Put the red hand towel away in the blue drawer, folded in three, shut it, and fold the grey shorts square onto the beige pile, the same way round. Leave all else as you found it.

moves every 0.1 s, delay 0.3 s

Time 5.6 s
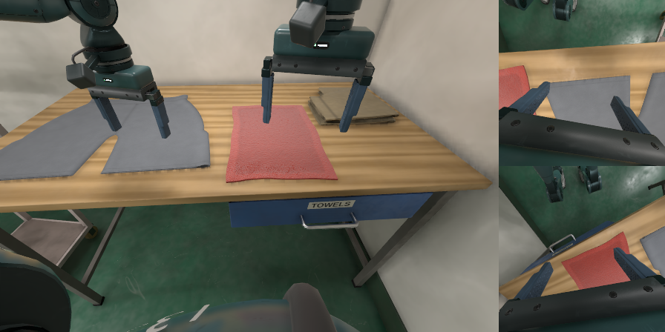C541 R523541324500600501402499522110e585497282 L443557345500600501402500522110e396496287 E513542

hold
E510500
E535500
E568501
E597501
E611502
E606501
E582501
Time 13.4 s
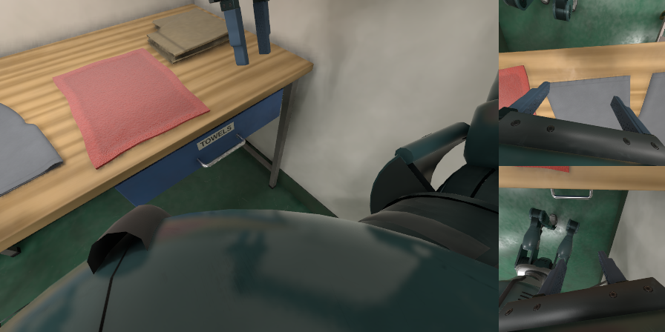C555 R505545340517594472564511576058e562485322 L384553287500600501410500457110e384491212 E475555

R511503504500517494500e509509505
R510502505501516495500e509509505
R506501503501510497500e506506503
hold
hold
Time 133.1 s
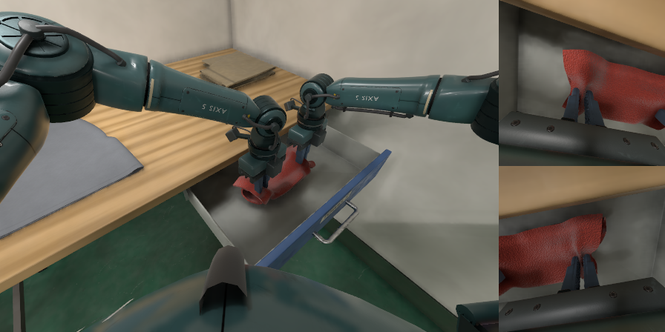C546 R540607360500600500572500569008e593534311 L510607334500600500572500569011e447521307 E495546

R504506494 L504506495
R505506494 L505506494
R506506494 L505505493
R505506494 L505506493
R505506493e505499497 L505506493
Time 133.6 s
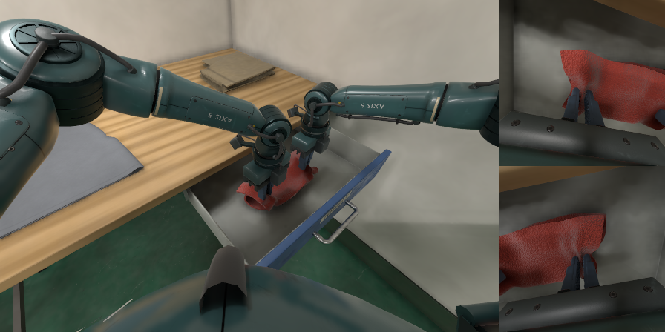C546 R542610358500600500572500569008e596535309 L512610331500600500572500569011e450522307 E495546

R506505493e505497497 L506506493
R506505494 L506505493
R505506493 L505506493
R506507493 L505506493
R506506493 L506506494
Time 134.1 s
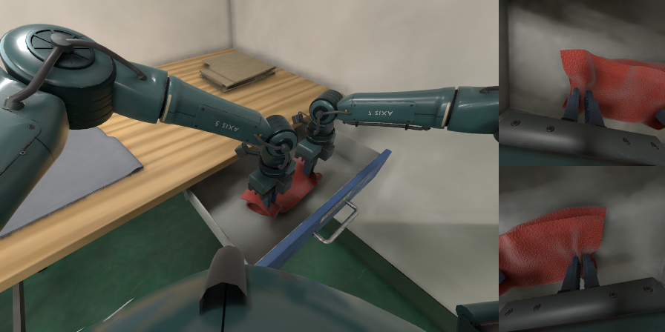C546 R545613354500600500572500569008e599535308 L516613328500600500572500569011e452523307 E495546

R505506493 L506506494
R503504496 L503505496
L501502498
L500501499500500500500
hold
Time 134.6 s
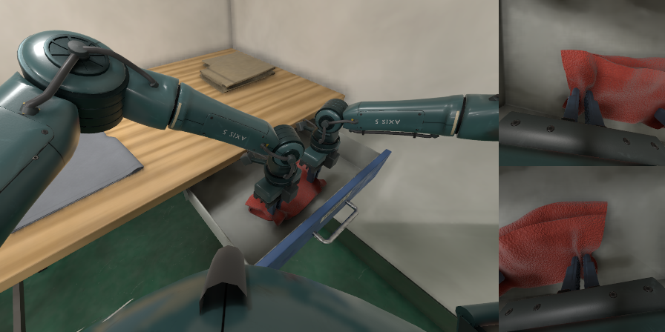C546 R548616351500600500572500569008e602536306 L518615325500600500572500569011e455525307 E495546

hold
L500501500
hold
R501500501
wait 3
R500499500 L500497500
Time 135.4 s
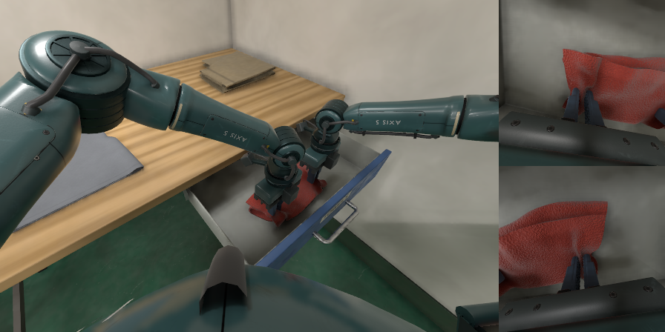C546 R548616351500600500572500569008e602536306 L518615324500600500572500569011e455524307 E495546

R499497500 L499493501
R499495501 L499491502
R499496501 L499491502
R499496501 L499491501
R500497500 L499491501
R501498499 L501495498
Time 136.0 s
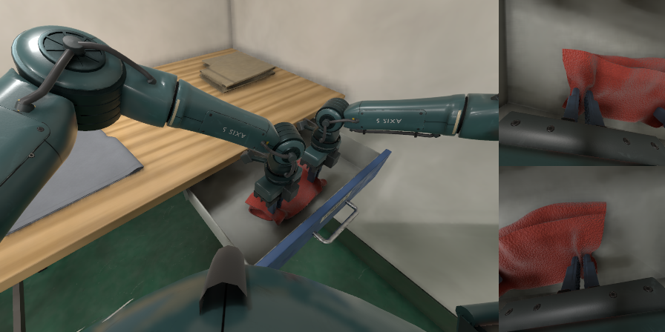C546 R548615351500600500572500569008e602535306 L518612325500600500572500569011e454523306 E495546

R502501498 L504499495
R503502497 L505501494
R503502497 L505501495
R503501497 L505502494
R502502497 L505502494
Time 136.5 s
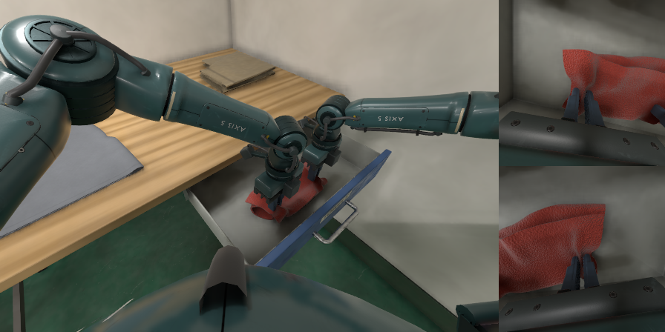C546 R548614351500600500572500569008e603535305 L519610323500600500572500569011e454521306 E495546

hold
L501500499
hold
hold
R500501500 L497500498500500500515
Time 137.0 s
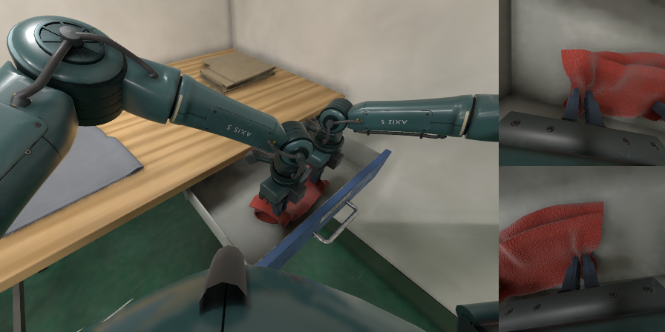C546 R549615349500600500572500569008e604535305 L521611321500600500572500569011e456521306 E495546

R500504500 L494500495500500500533
R500505500 L492500494
R501506500500500500514 L493500495
R503505502 L495497496
R505504504500500500521 L497494498
R505502504 L498491500
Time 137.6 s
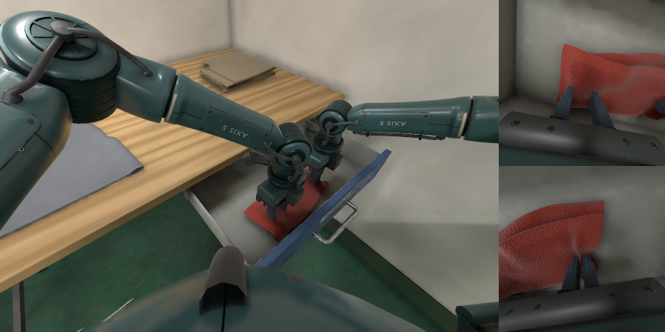C546 R549617350500600500572500569013e604536305 L518611319500600500572500569044e454520306 E495546

R505501504500500500515 L498489502
R506500504 L497489503
R505499504 L495489503
R503492503 L494489502
R501482502 L494488501
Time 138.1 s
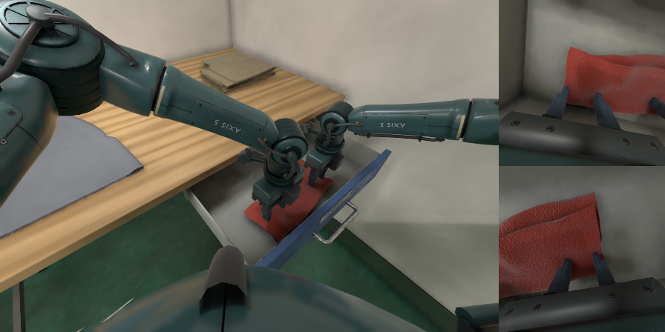C546 R552618352500600500572500569046e604537304 L517606319500600500572500569044e451517305 E495546

R497467504 L493488500
R494458507 L492490500
R495470505 L495494500
hold
R500500500
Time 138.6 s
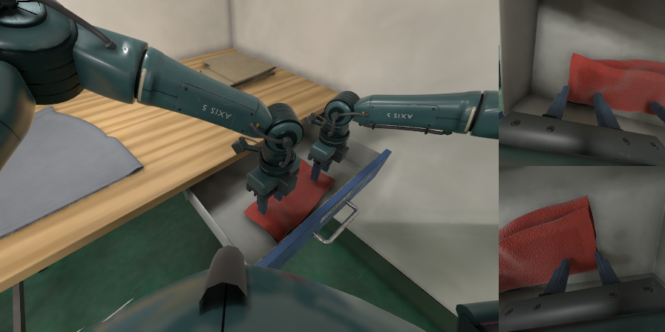C546 R552607354500600500572500569046e604532304 L513600320500600500572500569044e447513304 E495546

L500500500
R499500500500501500500 L499500500500500500495
R498501498499507500500 L499501502500498500500
R496502496498514501500 L498502505500496500492
R495502496498517501500 L497503506500495500500
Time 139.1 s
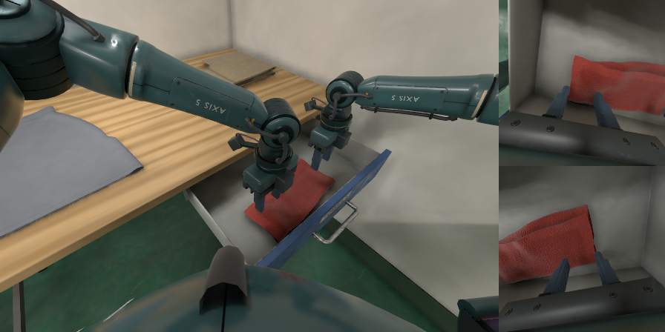C546 R551602354500600500572500569046e604531304 L513599320500600500572500569044e446513304 E495546

R495502496498517501497e498496501 L497502506501495500496
R496501495498517501497e498496501 L498502505501496501500
R496501495498517501500e499500501 L498502505500496501495
R496502496498517501500 L498502505500495500500
R495502496498517501500 L497502506500495500496
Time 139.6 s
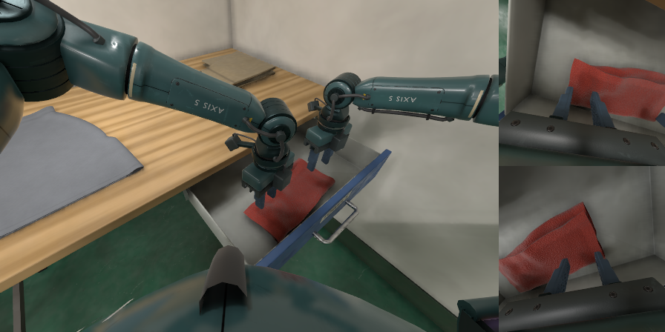C546 R549603352498600497588503548043e603530305 L511600322500600501567499574032e446513304 E495546

R495502495497517500500 L497503506500496500500
R495501495497517500500 L497502506501495500496
R495501495498516501500 L497502506501495500500
R495501495498516501497 L498502505500496500496
R496502495498517501497 L498502505500496500500
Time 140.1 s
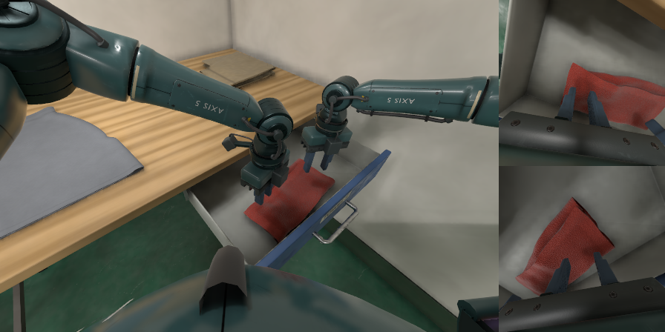C546 R546604350495600493598506517043e603531305 L510602325500600501560500580019e446514305 E495546

R495502495498517501500 L497502506500495500495
R495501495498517501500 L498502506501495500500
R495501496498517501500 L498503505501495501500
R495504495497516500500 L498505505500495501500
R494506493496516500500 L498507505500494500500
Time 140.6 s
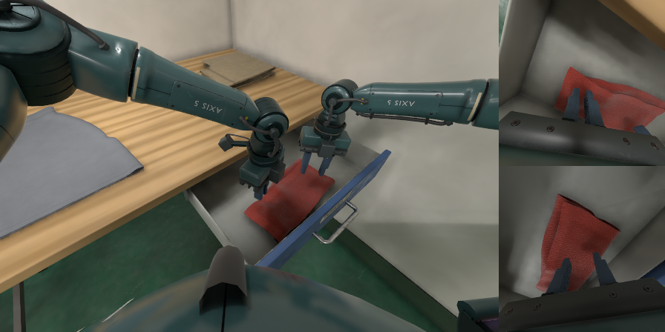C546 R544605347491599491599508485040e604532304 L508603328499600501553499585010e446515305 E495546

R493506493496516500500 L498508506501493500500
R493506493496516500500 L499507506501493500503
R493507493495515501500e497500502 L499507505500493500503
R494507493495515501500 L499508505500493500488
R494506493496516500500 L499508506501493500500
